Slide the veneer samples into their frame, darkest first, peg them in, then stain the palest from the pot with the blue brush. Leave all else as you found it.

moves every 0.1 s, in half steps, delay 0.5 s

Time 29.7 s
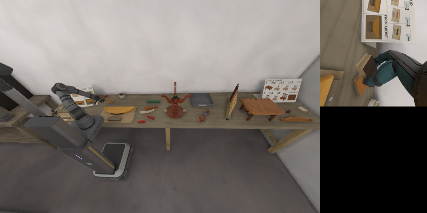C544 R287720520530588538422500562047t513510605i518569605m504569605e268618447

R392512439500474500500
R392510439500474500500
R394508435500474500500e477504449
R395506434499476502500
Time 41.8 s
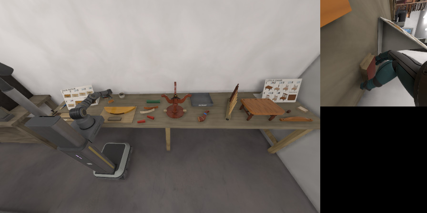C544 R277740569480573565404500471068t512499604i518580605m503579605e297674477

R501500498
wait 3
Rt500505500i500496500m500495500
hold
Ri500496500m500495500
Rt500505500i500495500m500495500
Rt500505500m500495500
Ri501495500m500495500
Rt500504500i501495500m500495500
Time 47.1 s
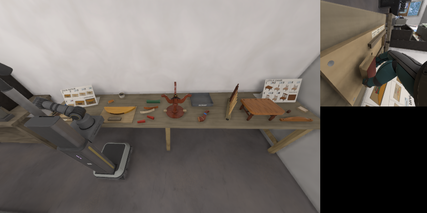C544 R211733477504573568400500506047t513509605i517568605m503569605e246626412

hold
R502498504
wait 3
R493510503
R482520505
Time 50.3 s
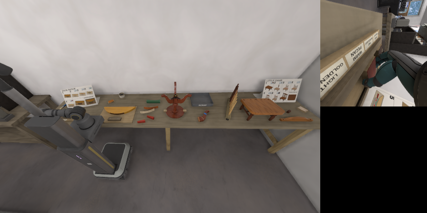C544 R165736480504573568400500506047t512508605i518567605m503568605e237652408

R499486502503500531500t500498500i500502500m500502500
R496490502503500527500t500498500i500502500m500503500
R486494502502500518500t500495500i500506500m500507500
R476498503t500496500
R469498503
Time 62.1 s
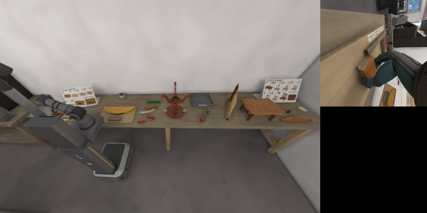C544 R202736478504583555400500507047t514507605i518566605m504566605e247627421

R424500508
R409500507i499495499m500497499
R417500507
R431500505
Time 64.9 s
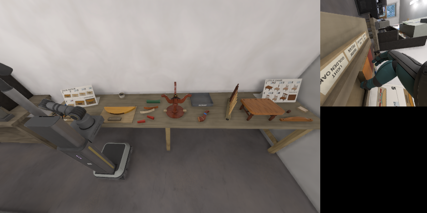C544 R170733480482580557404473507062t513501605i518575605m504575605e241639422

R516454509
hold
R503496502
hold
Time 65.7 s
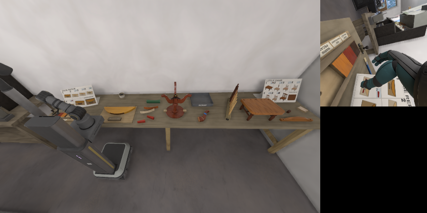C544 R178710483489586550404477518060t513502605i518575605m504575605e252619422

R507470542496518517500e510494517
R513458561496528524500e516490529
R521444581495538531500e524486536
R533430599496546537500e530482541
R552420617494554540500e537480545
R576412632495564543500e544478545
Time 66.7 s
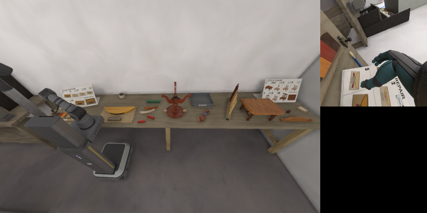C544 R181700498483585550418460541060t513502605i518575605m504575605e257617429

R660386588483578542500e580466515
R658386564478572541500e581466503
R648394536474566540500e576468492
R633404513471556538500e569472482
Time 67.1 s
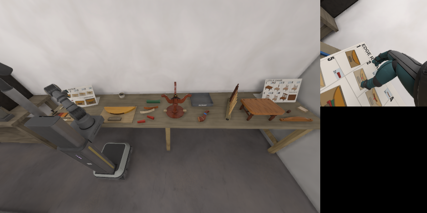C544 R198683523484583554457445572060t513502605i518575605m504575605e266612437

R611414492469544537500e560474474
R588422479470532535500e549478468
R565428470471522534500e540482467
R544436465475514529500e530486467
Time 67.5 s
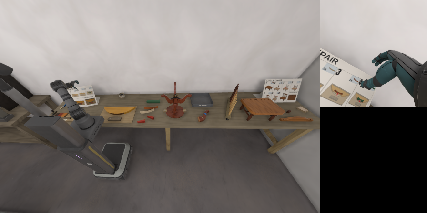C544 R227663540489585551512450586060t513502605i518575605m504575605e280606440

R527444465480508525500e522488472
R516454467485504521500
R508462474487500518500
R505474482491498513500
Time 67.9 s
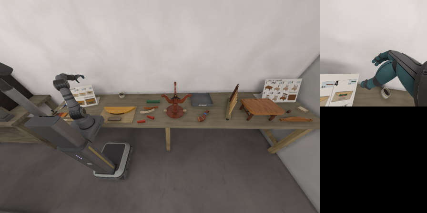C544 R249645539480591537550476583060t513502605i518576605m504575605e294600434

R504486491
R502494497
hold
hold
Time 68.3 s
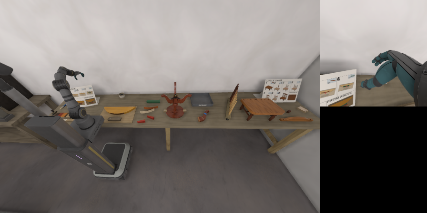C544 R254636533469591529556493583060t513502605i518576605m504575605e297599430

hold
B500499500
B499494500
B498486500
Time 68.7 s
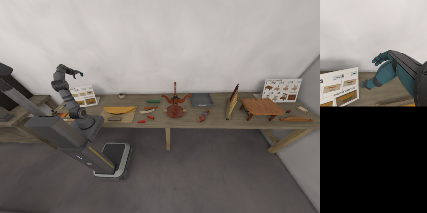C544 R254633531463590525555500583060t513502605i518576605m504575605e298598428

B497477500
B496468500
B495460500
B494453500
B493447500
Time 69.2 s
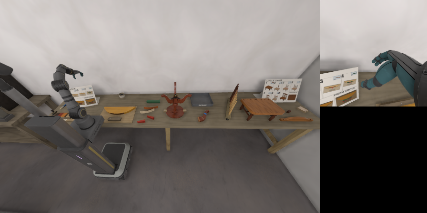C544 R254633531464590525555500583060t513502605i518576605m504575605e298598428

B493442500
B492437500
B491433500
B491430500
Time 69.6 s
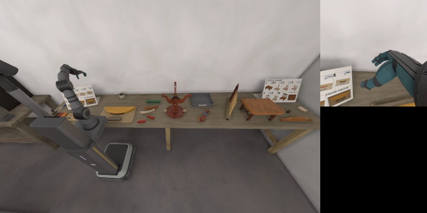C544 R267633528464590525555500583060t513502605i518576605m504575605e311598425

B491428500
B491428500
B491428500
B491430500
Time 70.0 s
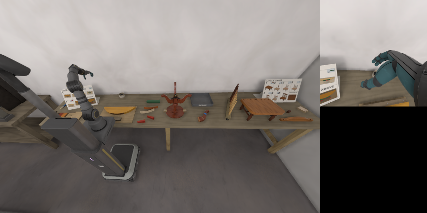C544 R291633524464590525555500583060t513502605i518576605m504575605e335598421

B491432500
B492436500
B493440500
B493445500
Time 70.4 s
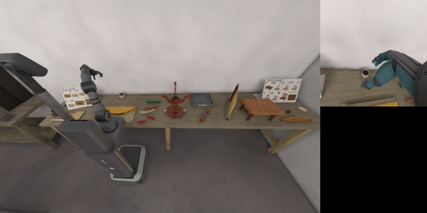C544 R321633518464590525555500583060t513502605i518576605m504575605e364598415

B493451500
B494459500
B496467500
B497475500
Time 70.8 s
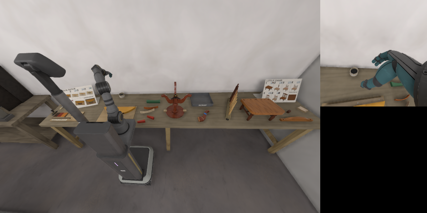C544 R349633512463590525555500583060t513502605i518576605m504575605e393598409

B498483500
B499491500
B500496500
B500494500
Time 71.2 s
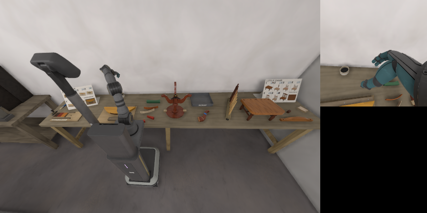C544 R371632508463590525555500583060t513502605i518576605m504575605e414598405

B500488500
B499480500
B499474500
B499468500
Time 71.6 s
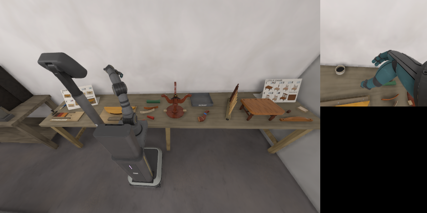C544 R378633506463590525555500583060t513502605i518576605m504575605e421598404

B499463500
B499458500
B499452500
B498447500
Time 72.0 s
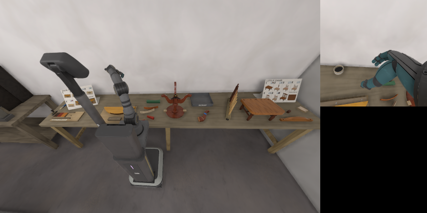C544 R382633506464590525555500583060t513502605i518576605m504575605e426598403

B498443501
B498439501
B498436500
B498432500
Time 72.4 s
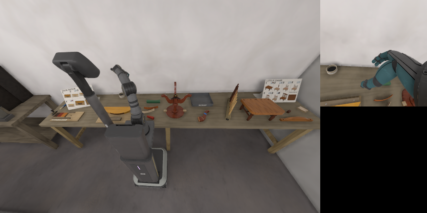C544 R398633505464590525555500583060t513502605i518576605m504575605e441598402

B498430500
B498427500
B498426500
B498425501
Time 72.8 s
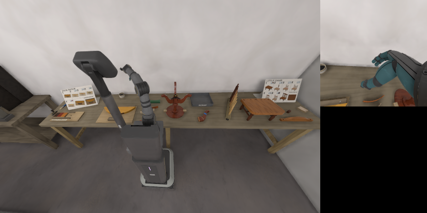C544 R421633502464590525555500583060t513502605i518576605m504575605e465598399

B498424501
B498424500
B498425500
B497426500
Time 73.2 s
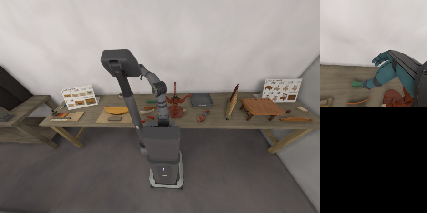C544 R450633499464590525555500583060t513502605i518576605m504575605e494598397

B497427500
B498429500
B499432500
B498435501
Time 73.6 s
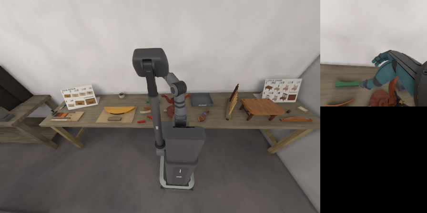C544 R482633496463590525555500583060t513502605i518576605m504575605e526598394

B498438501
B498442500
B499447500
B499452500
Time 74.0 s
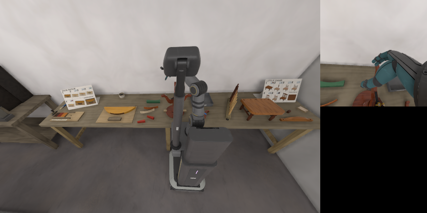C544 R513633493463590525555500583060t513502605i518576605m504575605e557598391

B499456500
B498462500
B499468500
B499474500
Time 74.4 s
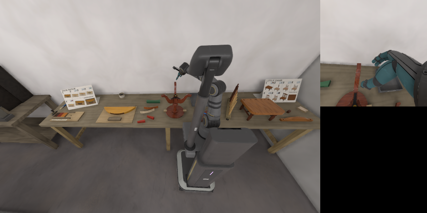C544 R539633491463590524555500583060t513502605i518576605m504575605e583598388

B499479500
B499485500
B500492500
B500497500
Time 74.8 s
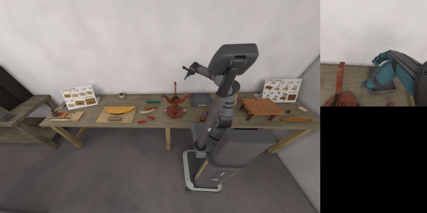C544 R558633489463590524555500583060t513502605i518576605m504575605e602598387

B500495500
B500489500
B500482500
B499476500
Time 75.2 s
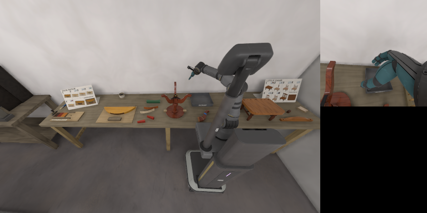C544 R567633488463590524555500583060t513502605i518576605m504575605e611598386

B499470500
B499465500
B499459500
B499454500
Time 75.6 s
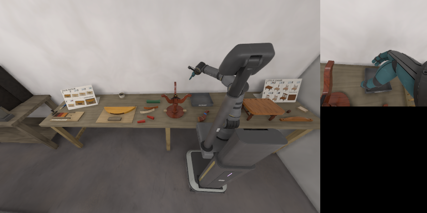C544 R569633488464590524555500583060t513502605i518576605m504575605e614598386

B498448500
B498444501
B498440501
B498437500
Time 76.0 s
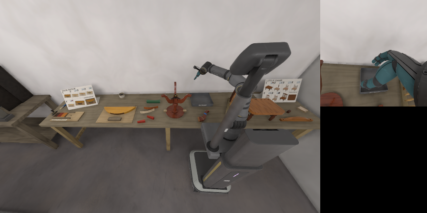C544 R581633487463590524555500583060t513502605i518576605m504575605e626598384

B498433500
B498430500
B498428500
B498426500
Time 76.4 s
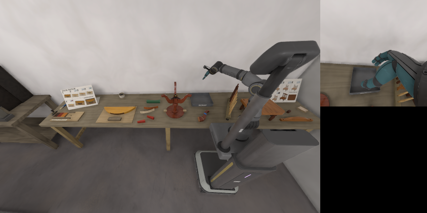C544 R603633485463590524555500583060t513502605i518576605m504575605e647598382

B498425500
B498424500
B498424500
B498424500
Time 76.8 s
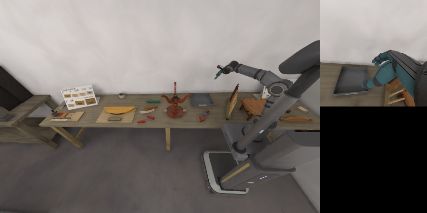C544 R630633483463590524555500584060t513502605i518576605m504575605e675598380

B497426500
B497427501
B498429501
B499431500
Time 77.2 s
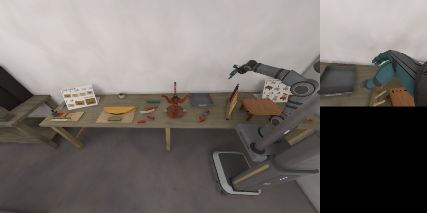C544 R662633480463590524555500584060t513502605i518576605m504575605e706598377

B498434500
B498438500
B498442500
B498446500
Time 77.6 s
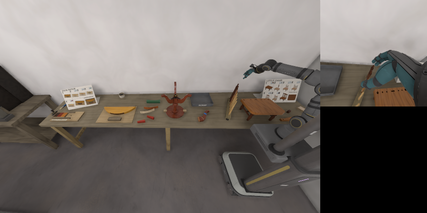C544 R693633477463590524555500584060t513502605i518576605m504575605e737598374

B498451500
B499456500
R499500502 B499461500
B499467500
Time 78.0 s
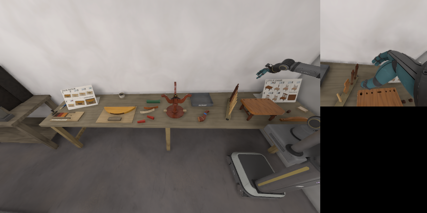C544 R721633474463590524555500584060t513502605i518576605m504575605e765598372

B499473500
B500479500
B500485500
B500491500
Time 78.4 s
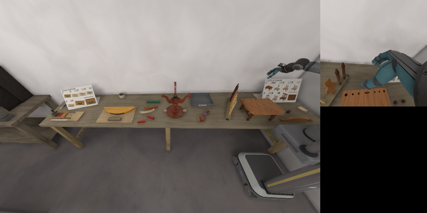C544 R743633472463590524555500584060t513502605i518576605m504575605e787598370

hold
hold
hold
hold
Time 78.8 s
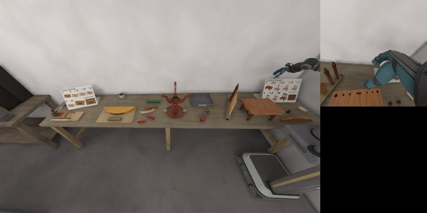C544 R755633471463590524555500584060t513502605i518576605m504575605e799598369

hold
R524518512500504500500t500497500i500504500m500504500
R546536522500510500500
R572558533500516500500
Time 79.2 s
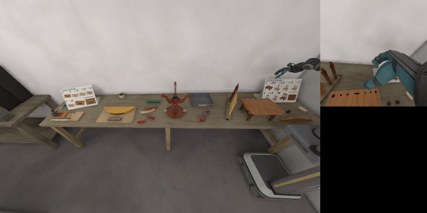C544 R757633471463590524555500584060t513502605i518576605m504575605e801598369

R586570534500520500500
R595578528500522500500
R600578521500524500500
R601578512500526500500
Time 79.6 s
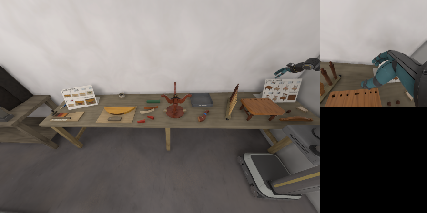C544 R757633472464590525555500583061t513502605i518576605m504576606e801598369

R603580506500526500500
R603578496502526501500
R603576489502526501500
R601574481502528501500
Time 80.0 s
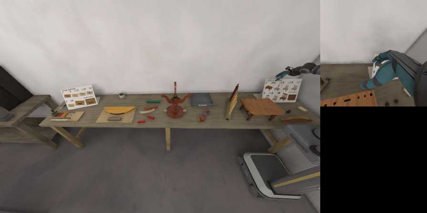C544 R772646478467590529565500576067t513500605i518579605m503579605e803598370

R600574475502528501500
R602574469503528502500
R601572464503526502500
R600570463503524502500
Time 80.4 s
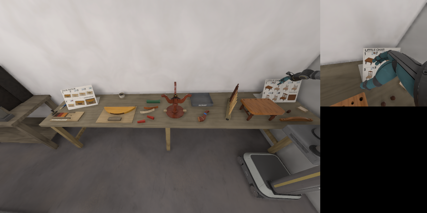C544 R791660479471590534576500565067t513500605i518579605m503579605e804599371

R600570463503524502500
R601570464503522502500
R603570465503518502500
R605568469504514501500
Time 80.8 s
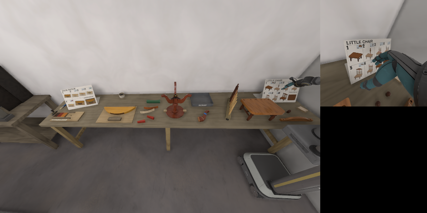C544 R810674475477589540586500550067t513500605i518579605m503579605e806599372

R607568470504512501500
R604568473506510502500
R604568473506506502500
R607568477508502503500
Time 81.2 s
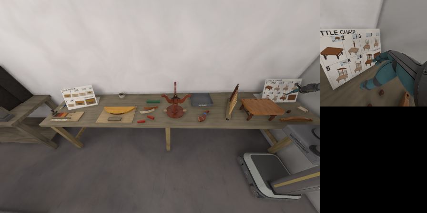C544 R828687469482587545593500537067t513500605i518579605m503579605e808600374

R608566478509500501500
R609566481509498501500
R606564484509496501500
R594556488508494503500
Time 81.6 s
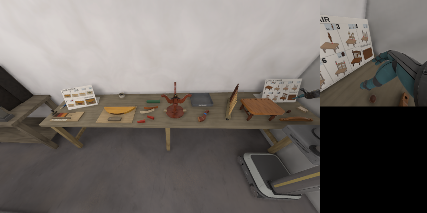C544 R848700463485586549596500529067t513500605i518579605m503579605e815603380

R576542490506494502500
R546524493
R520510497
R503502500501498498500
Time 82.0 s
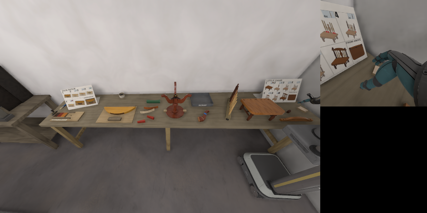C544 R868713459484583553596500528067t513500605i518579605m503579605e832611384

R500500500
hold
hold
hold
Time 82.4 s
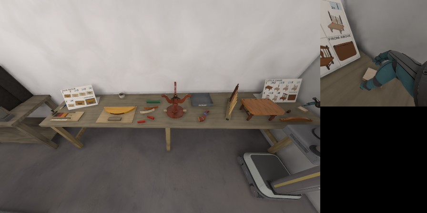C544 R883722457481581555595501531067t513500605i518579605m503579605e847620381

hold
R497500500
hold
R497500500
